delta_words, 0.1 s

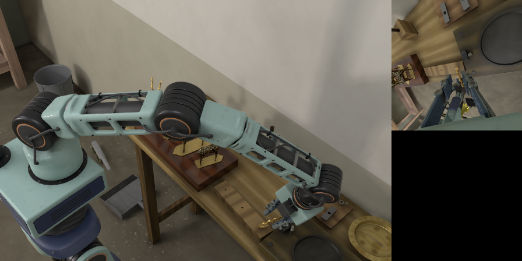R 215 954 663, -23 92 33, 52 40 -76, 30. Base. Camera 1081, 0 69 73, 100 0 0

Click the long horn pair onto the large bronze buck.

R left 6 down 24 away 9 tipaway 0 B500500500
